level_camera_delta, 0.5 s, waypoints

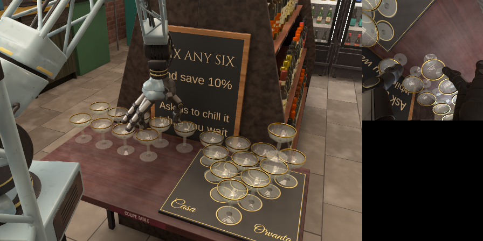R -68 558 1015, 1 100 1, -93 1 -37, 100, tips 0 -63 176, 30 124 157, 0 61 179, -30 124 157. Base. Camera 721, 1 48 88, 100 -2 0

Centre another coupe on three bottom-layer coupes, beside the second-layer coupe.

R448524518500500500501t500500500i500500500m500500500r500501500 B500500500
